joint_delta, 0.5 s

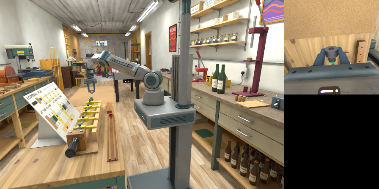R joints 33 65 -47 55 43 74 23, 478 -534 131, 0 1 -100, -100 7 1, 37. Torso joints 591. Base. Camera 408 988 457, -25 -93 -25, -96 27 -3

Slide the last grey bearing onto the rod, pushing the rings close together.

R490542504520531450488490 B500500500
